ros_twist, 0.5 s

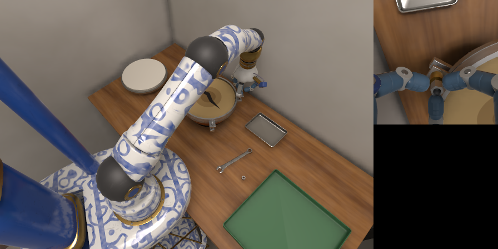R 566 291 897, -1 0 -100, -96 29 1, 18, tips 0 -16 132, 15 8 133, -15 9 132. Base. Camera 172 -254 1642, 14 54 -83, 93 -35 -7

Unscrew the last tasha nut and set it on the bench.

twist: {linear: {x: -0.001, y: 0.003, z: -0.002}, angular: {x: -0.03, y: 0.00, z: -2.12}}
gripper: {position: 0.018}
thumb: {thumb_x: 0.000, thumb_y: -0.002, thumb_z: 0.000}
index: {index_x: 0.000, index_y: 0.000, index_z: 0.000}
middle: {middle_x: 0.000, middle_y: 0.000, middle_z: 0.000}
cmd_vel: {linear: {x: 0.000, y: 0.000}, angular: {z: 0.000}}
